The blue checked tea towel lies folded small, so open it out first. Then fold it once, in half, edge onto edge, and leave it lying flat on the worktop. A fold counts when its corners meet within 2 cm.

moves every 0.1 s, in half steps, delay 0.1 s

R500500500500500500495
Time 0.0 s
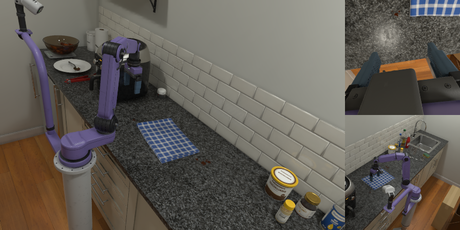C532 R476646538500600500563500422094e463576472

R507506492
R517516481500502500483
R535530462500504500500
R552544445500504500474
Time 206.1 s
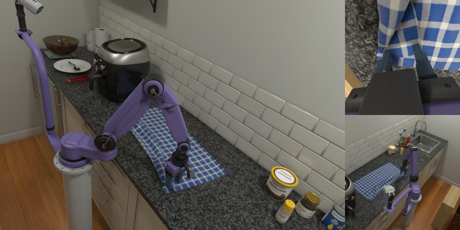C532 R540700432497600498575503566045e505586433

R494504498
R496504498
hold
hold
hold
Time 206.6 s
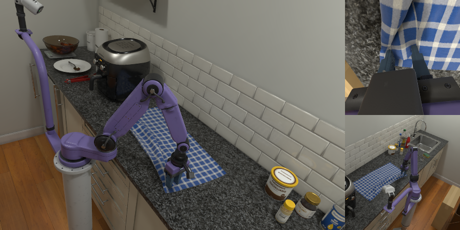C532 R539700432497600498575503566035e505586433

hold
R498504502509500491500
R500502502515500481511
R504502502511500485500
R508504507507502492525
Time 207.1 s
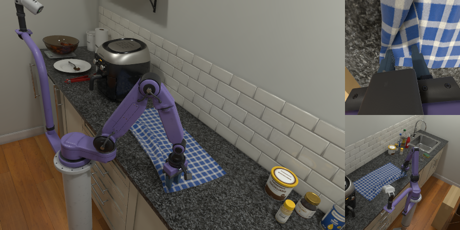C532 R539700432505600505575493566035e502585430

R511504511502500498500
R511506511498500502500
hold
R504506504500500500500
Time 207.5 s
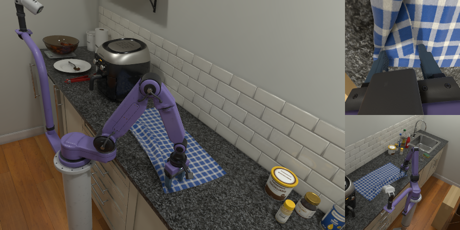C532 R541699433505600505575493565060e503585431

R502508504496500504500
R502510504491500509500
R502508502494500506500
hold
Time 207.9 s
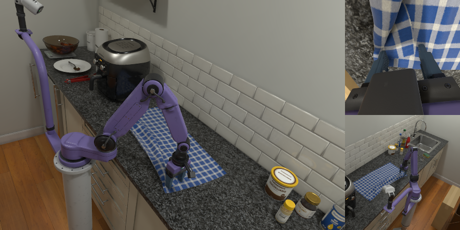C532 R541700433499600500575501566060e505586433

hold
R502506502498500502500
R502506502496500504500
hold
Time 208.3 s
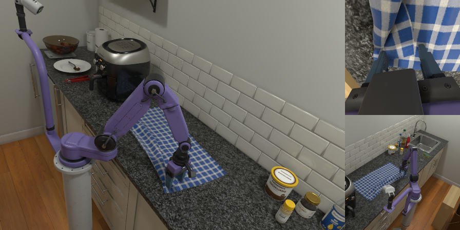C532 R541700434497600498575503566060e506586434

R500504500500500500494
R498504498
R496504498500500500490
R494504498
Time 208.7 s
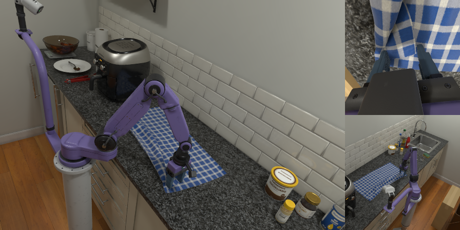C532 R541700433497600498575504566050e506587434

R494504496500500500497
hold
hold
hold
